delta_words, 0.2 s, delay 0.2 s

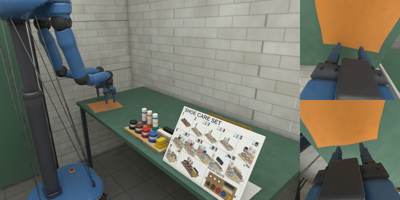R -345 612 1712, 0 100 -1, 85 0 52, 57. L -451 612 1888, -1 100 0, -86 -1 -52, 56. Base. Camera 680, -1 33 94, 100 3 0

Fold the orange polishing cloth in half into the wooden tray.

R left 21 down 27 near 1 cw 1 L left 18 down 28 near 1 tipaway 0 B500500500
